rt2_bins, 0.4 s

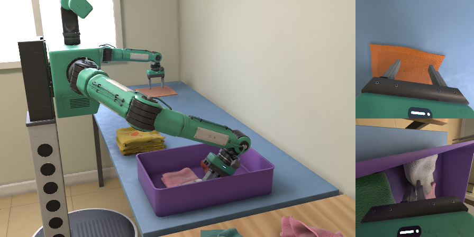R 419 -632 38, -64 1 -77, -77 0 64, 10. L 625 682 65, -1 0 -100, -100 0 1, 78. Base. Camera -58 -1732 740, 31 89 -34, 94 -33 -2

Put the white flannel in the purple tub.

0 128 128 130 128 127 128 172 128 128 128 128 128 128 75 128 128 128
